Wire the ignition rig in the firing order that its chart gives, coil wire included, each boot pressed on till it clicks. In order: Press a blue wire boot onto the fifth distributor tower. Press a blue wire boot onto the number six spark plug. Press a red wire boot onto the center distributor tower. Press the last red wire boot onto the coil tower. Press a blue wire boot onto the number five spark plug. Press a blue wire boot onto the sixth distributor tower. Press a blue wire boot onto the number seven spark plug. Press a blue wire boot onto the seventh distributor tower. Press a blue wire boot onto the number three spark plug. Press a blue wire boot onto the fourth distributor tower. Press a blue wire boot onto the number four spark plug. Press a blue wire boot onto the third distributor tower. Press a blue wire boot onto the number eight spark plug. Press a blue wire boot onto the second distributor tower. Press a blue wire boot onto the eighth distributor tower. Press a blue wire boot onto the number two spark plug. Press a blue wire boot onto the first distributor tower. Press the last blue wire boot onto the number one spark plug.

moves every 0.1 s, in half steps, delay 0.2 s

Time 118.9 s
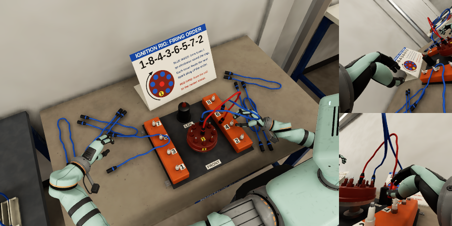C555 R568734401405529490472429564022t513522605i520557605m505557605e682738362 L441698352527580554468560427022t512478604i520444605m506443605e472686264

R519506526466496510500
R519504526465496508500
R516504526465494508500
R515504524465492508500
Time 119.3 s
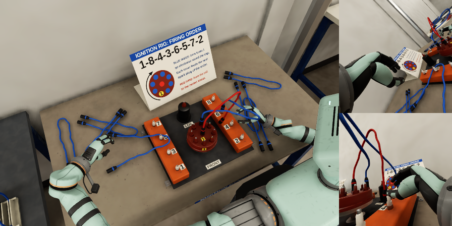C555 R572735407404518480474447581022t513522605i520557605m505557605e685736365 L441698352527580554468560427022t512478604i520444605m506443605e472686264

R512504521465492508500
R510502521465492508500
R508500519465492508500e502486524
R506498516465490508500e501486526
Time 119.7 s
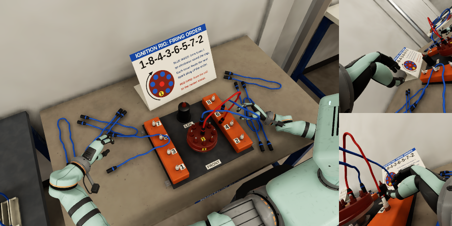C555 R574736413405503470470471591022t513522605i520557605m505557605e686732372 L441698352527580554468560427022t512478604i520444605m506443605e472686264

R501498510468488509500e498484528
R494498505471490509500e493486526
R489498499477492506500e490490522
R493498498487494503500e492496512
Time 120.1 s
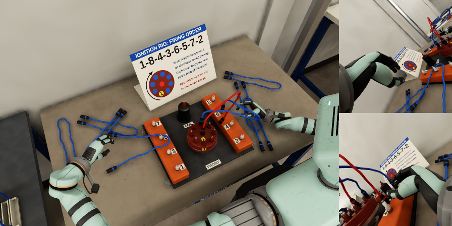C555 R574736414407490464465489593022t513522605i520557605m505557605e686728377 L441698352527580554468560427022t512478604i520444605m506443605e472686264

R499496498496498501500
hold
hold
R485492492
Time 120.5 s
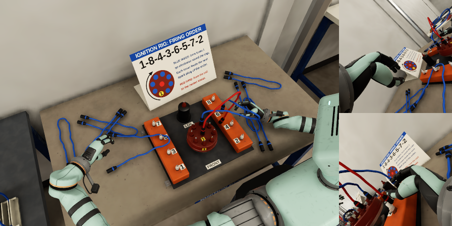C555 R572736414408487462463495593022t513522605i520557605m505557605e685728378 L441698352527580554468560427022t512478604i520444605m506443605e472686264

R465488483
R454486479498500501500
R449486477
R452486477
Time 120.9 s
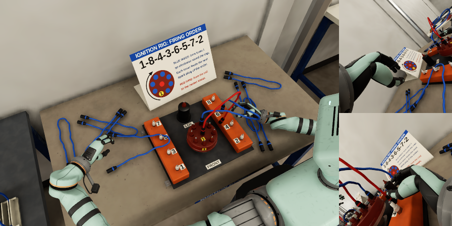C555 R565734411408486462463495593022t513522605i520557605m505557605e680731378 L441698352527580554468560427022t512478604i520444605m506443605e472686264

R461488481
R470492486
R481494490
R491496495
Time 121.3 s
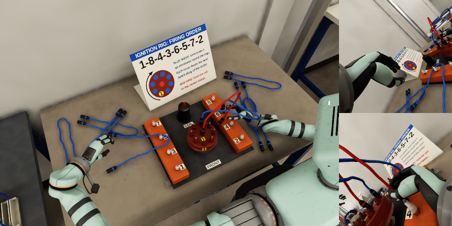C555 R556732407408486462463495593022t513522605i520557605m505557605e672736376 L441698352527580554468560427022t512478604i520444605m506443605e472686264

R499496498
hold
Rt500502500i500498500m500498500
Rt500505499i500499500m500498499
Rt500509498i500497500m500496499
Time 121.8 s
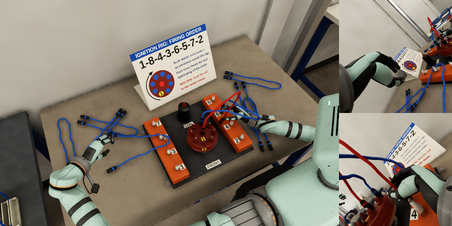C555 R554732407408486462463495593022t513522605i520556605m505557605e671736376 L441698352527580554468560427022t512478604i520444605m506443605e472686264

Rt500505500i500496500m500495500
Rt500503500i500496500
Rt500502500i500496500m500496500
Rt500503500i500496500m500495500
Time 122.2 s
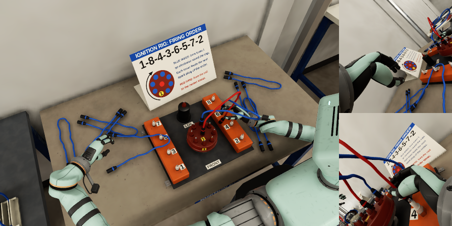C555 R554732407408486462463495593011t513529604i520552605m505552605e671736376 L441698352527580554468560427022t512478604i520444605m506443605e472686264

Rt500503500i500496500m500495500
Rt500503500i500495500m500495500
Rt500503500i500495500m500495500
Rt500503500i500495500m500495500
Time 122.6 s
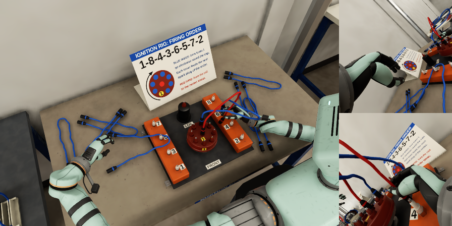C555 R554732407408486462463495593003t513532604i520548605m505546605e671736376 L441698352527580554468560427022t512478604i520444605m506443605e472686264

Rt500504500i500495500m500495500
Rt500505500i500494499m500494500
Rt500501499i499493498m500494499
Rt500508498i498495498m499495498
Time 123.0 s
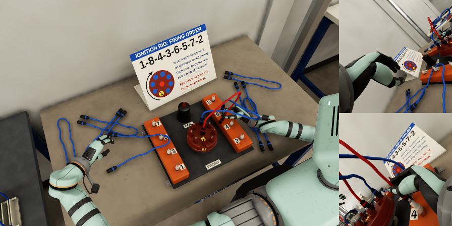C555 R554732407408486462463495593000t513531606i521544606m506543607e671736376 L441698352527580554468560427022t512478604i520444605m506443605e472686264

Rt501513496i497493497m499493496
Rt501517495i497492497m499492495
Rt501516495
hold
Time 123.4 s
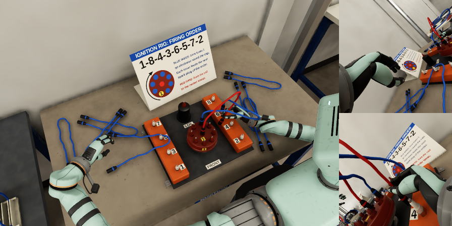C555 R554732407408486462463495593000t513531605i521544606m506541606e671736376 L441698352527580554468560427022t512478604i520444605m506443605e472686264

hold
hold
R517486504t501518494i497490497
R530470511t502523491i496488495m497489494
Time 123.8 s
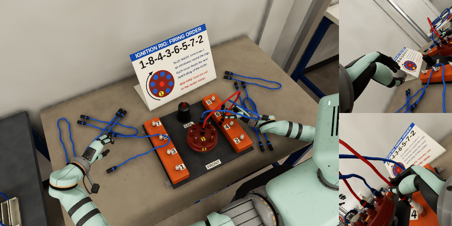C555 R554732407408486462463495593000t513531605i521543606m507541606e671736376 L441698352527580554468560427022t512478604i520444605m506443605e472686264

R540458526506500495500
R545448541511498491500t502524490
R536436556513494487500
R520428567513490484500
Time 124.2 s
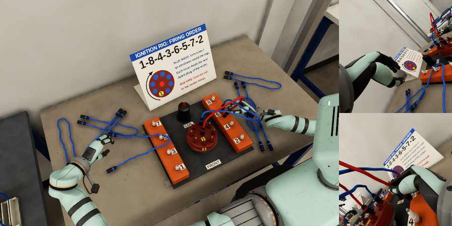C555 R562724412408491462462493592000t512531605i521541605m505541606e679729382 L441698352527580554468560427022t512478604i520444605m506443605e472686264

R486428561510484484500m499489493
R453432553504478486500
R427442535495476488500
R410454518489478491500
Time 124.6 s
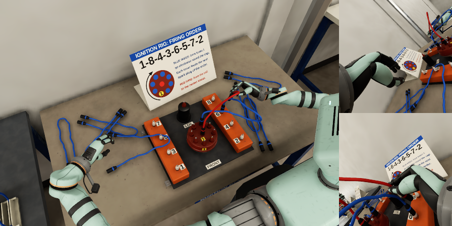C555 R559710425413504451450491586000t513532605i521541605m506541606e677702404 L441698352527580554468560427022t512478604i520444605m506443605e472686264

R402468504486480493500
R398476497488482495500
R397482490489486496500
R400488487492492496500
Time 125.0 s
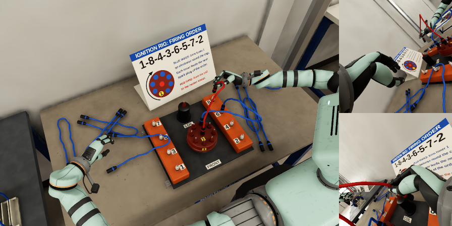C555 R538703428422503437437502578000t513532605i521541605m506541606e654685415 L441698352527580554468560427022t512478604i520444605m506443605e472686264

R410494486
R420500486
R434506487
R450516490
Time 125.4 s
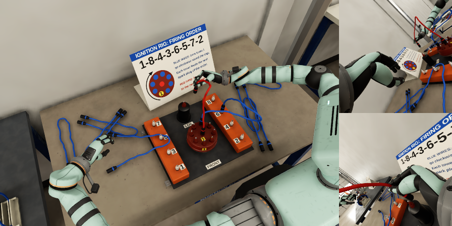C555 R518701426425502434434505575000t513532605i521541605m506541606e634682414 L441698352527580554468560427022t512478604i520444605m506443605e472686264

R471524493
R491526495
R500516497500500500500
hold
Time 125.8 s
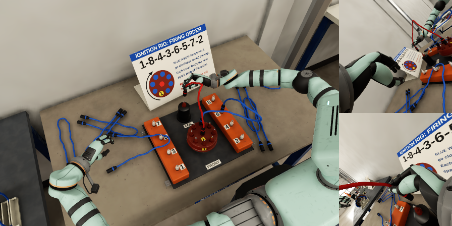C555 R511706425425502434434505575000t513532605i521541605m506541606e625685412 L441698352527580554468560427022t512478604i520444605m506443605e472686264

hold
hold
R502500496t502523491m498489494
R502502493496500498500
R502504490
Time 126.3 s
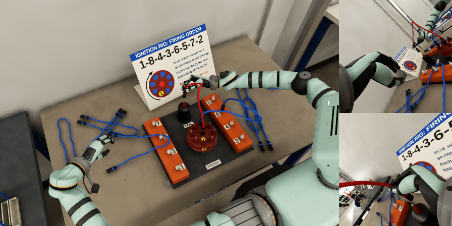C555 R510707425425502434434505575000t513532605i521541605m506541606e625686411 L441698352527580554468560427022t512478604i520444605m506443605e472686264

R502504490494500500500
R501506492494500500500t502522491
R501506492496500498500
R501504492
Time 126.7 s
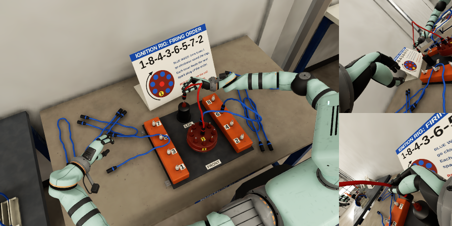C555 R510708423425500434434509575000t513532605i521541605m506541606e624687411 L441698352527580554468560427022t512478604i520444605m506443605e472686264

R503506495
R503508497
R503508497
R503508497
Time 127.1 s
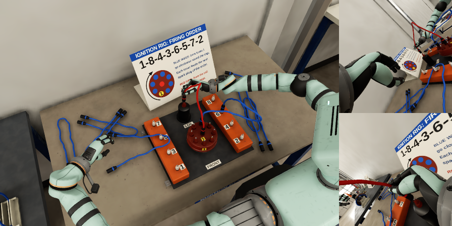C555 R510711422425500434434510575000t513532605i521541605m506541606e624688411 L441698352527580554468560427022t512478604i520444605m506443605e472686264

R504506499497500500500
R505506503493500498500
R505504506490500498500
R505504506490500498500
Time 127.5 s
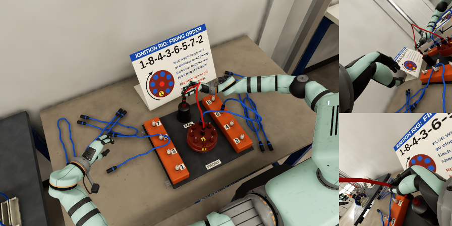C555 R510713422425499434434512574000t513532605i521541605m506541606e624689410 L441698352527580554468560427022t512478604i520444605m506443605e472686264

R505506506492500496500
R505506506492500496500
R505508503495500497500
R504510502
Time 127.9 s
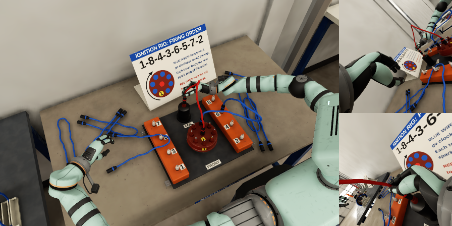C555 R510714424425496434434518573000t513532605i521541605m506541606e623689410 L441698352527580554468560427022t512478604i520444605m506443605e472686264

R503512500
R502512499
R503514497
R504514499
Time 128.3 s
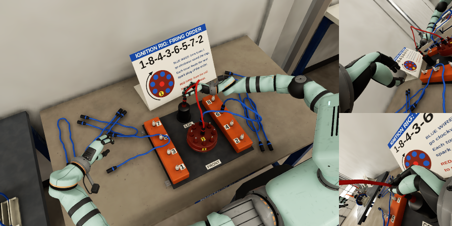C555 R510716424425495434434520573000t513532605i521541605m506542606e622689409 L441698352527580554468560427022t512478604i520444605m506443605e472686264

R504516499
R503520500i496491496
R503520500
R503520500
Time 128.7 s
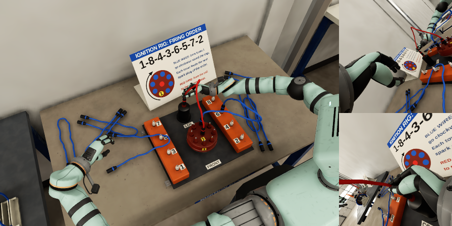C555 R511718424425495434434520573000t513532605i521541605m506542606e621691409 L441698352527580554468560427022t512478604i520444605m506443605e472686264

R504522499
R504526499
hold
hold
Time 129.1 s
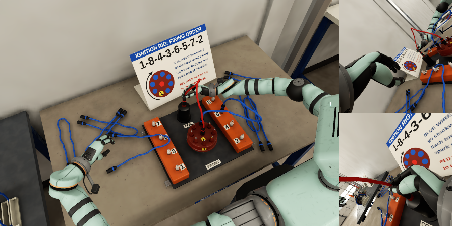C555 R511719424425495434434520573000t514533605i521542605m507543607e620692408 L441698351527580554468560427022t512478604i520444605m506443605e472686264

hold
R504512502
R504504502t498516493i496491496m498490494
R506506500t497505498i498500499m498499497
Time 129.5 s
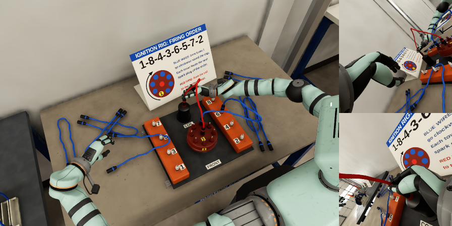C555 R510720424425495434434520573000t517534605i521543606m507543607e620692408 L441698351527580554468560427022t512478604i520444605m506443605e472686264

R506508500t496491500i500511501m498511499
Rt495487500i499514500m498515499
Rt495486499i499513499m499514498
Rt497492500i499506499m499508499
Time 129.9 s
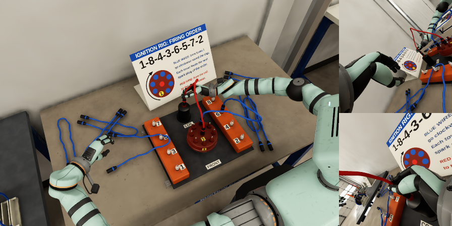C555 R510720424425496434435520573005t516530605i521548606m506548606e621692408 L441698352527580554468560427022t512478604i520444605m506443605e472686264

Rt499498500m500502500
Rt500501500m500499500
R504496499m500498500
R516498510
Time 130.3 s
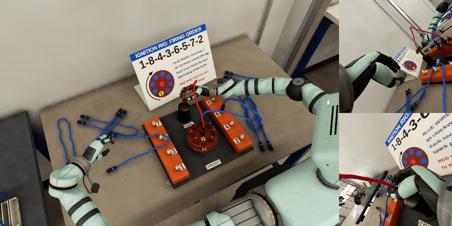C555 R511720424425496434435520573024t512521604i520557605m505558605e621692409 L441698352527580554468560427022t512478604i520444605m506443605e472686264

R532496523501502502500
R550492531508504501500
R562486534517506499500
R574478529526510499500
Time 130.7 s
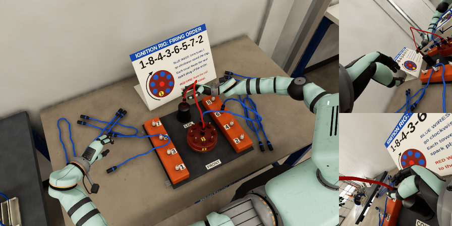C555 R515720428424496435435519574022t512522604i520557605m505557605e627691411 L441698352527580554468560427022t512478604i520444605m506443605e472686264

R580470521530512501500
R584464516530512501500
R583462512531510500500
R582462507533510501500
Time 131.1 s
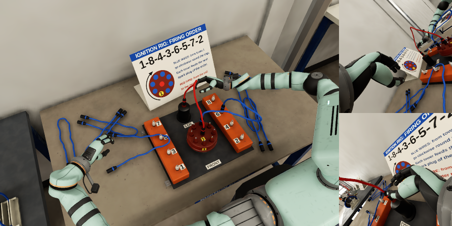C555 R531716434419509442442504581022t512522604i520557605m505557605e647689414 L441698352527580554468560427022t512478604i520444605m506443605e472686264

R582460504532510504500
R583460503532510504500
R581460500532510504500
R580460498532508507500
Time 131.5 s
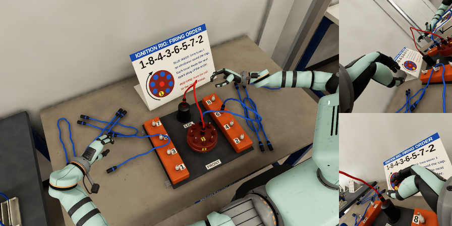C555 R548708436414522453450483585022t512522604i520557605m505557605e668691411 L441698352527580554468560427022t512478604i520444605m506443605e472686264

R578462497532508507500
R577464495534508506500
R577464495534508506500
R576464494532506507500
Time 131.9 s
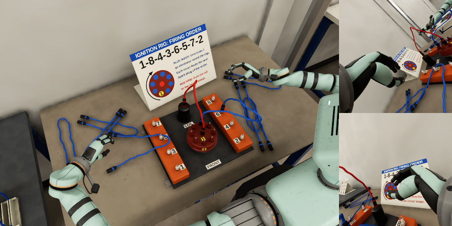C555 R565700437410529467457461581022t512522604i520557605m505557605e684693404 L441698352527580554468560427022t512478604i520444605m506443605e472686264

R576466494532506507500
R574470492534506506500e551516455
R573472491534506506500e547518453
R572476492534506506500e542514454
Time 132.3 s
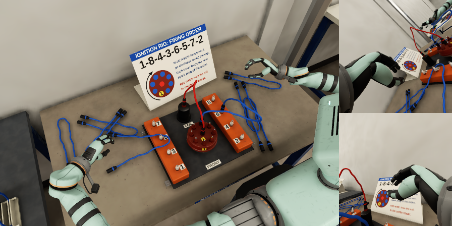C555 R582693436408533480463440571022t512522604i520557605m505557605e697694395 L441698352527580554468560427022t512478604i520444605m506443605e472686264

R570478491535504507500
R568484490534504506500
R565490490534504506500
R561498488535502504500
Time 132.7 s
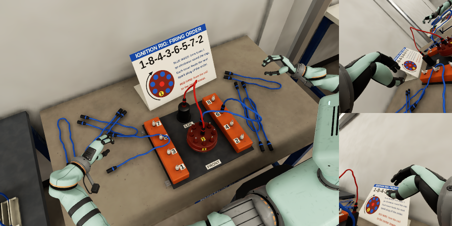C555 R597688434406534493468422554022t512522604i520557605m505557605e706696384 L441698352527580554468560427022t512478604i520444605m506443605e472687264

R556506489534502503500
R548518491531502503500
R538528492528502502500
R523532496521502503500
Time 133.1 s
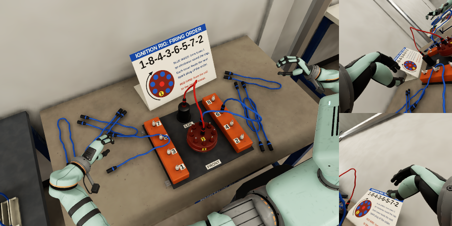C555 R610690432406532505471409530022t512522604i520557605m505557605e711700375 L441698352527580554468560427022t512478604i520444605m506443605e472687264

R512528498513500503500
R504516499506500500500
hold
hold
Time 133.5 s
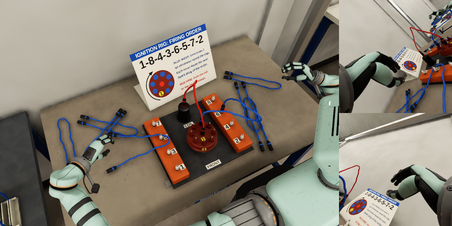C555 R613695432405530509472406520022t512522604i520557605m505557605e711706372 L441698352527580554468560427022t512478604i520444605m506443605e472687264

hold
hold
L502494506505498503500
L499490517514496507500e500504503
L496486527521492509500e498502504
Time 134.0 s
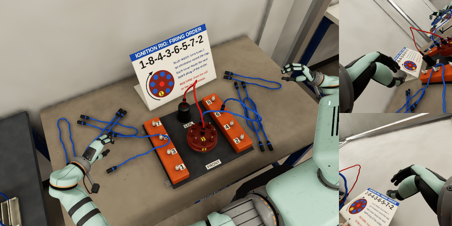C555 R613696432405530509472406520022t512522604i520557605m505557605e711706372 L441698353526579555468561427022t512478604i520444605m506443605e472687264

L492480538527488511500e500500503
L489476546533482514500e498502504
L481474549534474516500e500502500
L473476552533466514500e502500499
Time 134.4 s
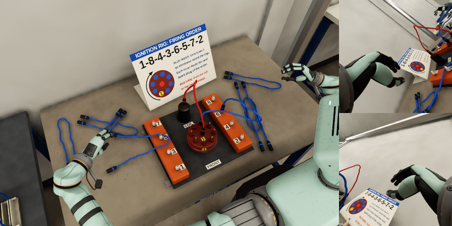C555 R613695432405530509472406520022t512522604i520557605m505557605e710705372 L439695360517571569468570436022t512478604i520444605m506443605e472687265

L462486548530456511500e500504503
L454502539521448506500e502504499
L448524528507442502500e500504500
L448550515492440499500e502504499
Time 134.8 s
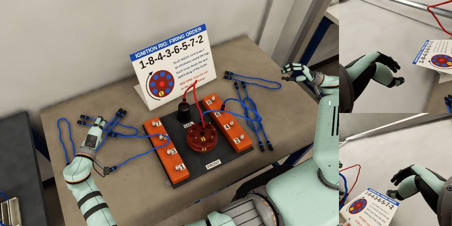C555 R613696432405530509472406520022t512522604i520557605m505557605e710705372 L431691372489554584478581445022t512478604i520444605m506443605e472687265

L454574502477442491500e500504503
L464584491468444480500e500506506
L479586484463450468500e499510511
L502588477459460461500e497506513
